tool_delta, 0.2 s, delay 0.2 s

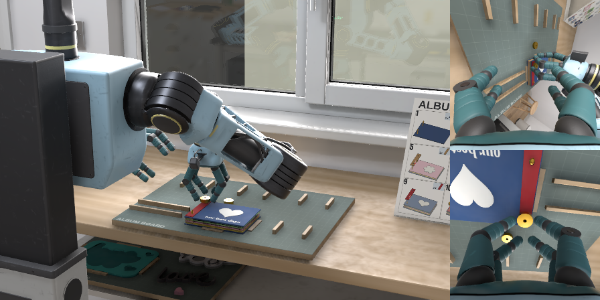R -49 655 1719, 2 100 8, -96 0 29, 27, tips 18 -21 131, 19 22 131, -19 13 129, -19 -11 129. L -176 597 1789, 73 62 -29, 55 -78 -28, 84, tips 19 49 131, 19 -51 131, -19 -49 131, -19 50 131. Base. Camera 1513, 0 30 95, 100 1 0

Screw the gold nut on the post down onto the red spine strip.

R509516499490500378505t500497500i500502500m500510502r500488502 L500500500500500500468t500483500i500517500m500519500r500483500 B500500500
